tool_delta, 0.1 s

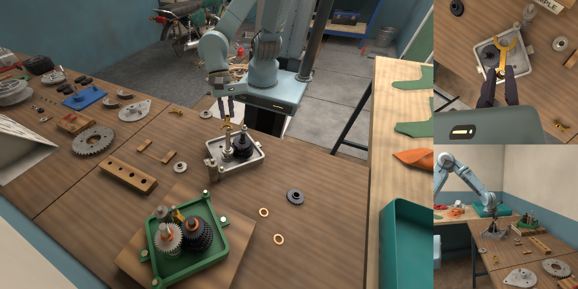R 13 377 485, 13 82 -56, -98 0 -22, 16. Base. Camera 538, -2 72 69, 100 3 0

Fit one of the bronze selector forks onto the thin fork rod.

R483494518501501498484
